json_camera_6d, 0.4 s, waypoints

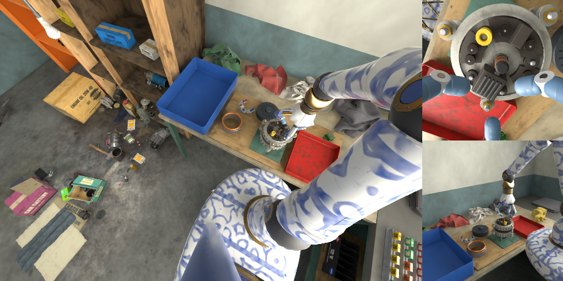R 325 -48 675, 0 41 91, 48 -80 36, 51, tips 0 -33 134, 29 17 135, -29 17 135. Base. Camera 771, 0 -40 -92
{"arm": {"position": [0.325, -0.048, 0.675], "rotation": [-0.876, -0.442, 0.194, 0.483, -0.799, 0.359], "gripper": 0.051, "thumb": [0.000, -0.033, 0.134], "index": [0.029, 0.017, 0.135], "middle": [-0.029, 0.017, 0.135]}, "base": [0.000, 0.000, 0.000]}

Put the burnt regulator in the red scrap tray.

{"arm": {"position": [0.326, -0.040, 0.695], "rotation": [-0.875, -0.443, 0.196, 0.484, -0.797, 0.361], "gripper": 0.051, "thumb": [0.000, -0.032, 0.133], "index": [0.028, 0.016, 0.134], "middle": [-0.028, 0.016, 0.134]}, "base": [0.000, 0.000, 0.000]}
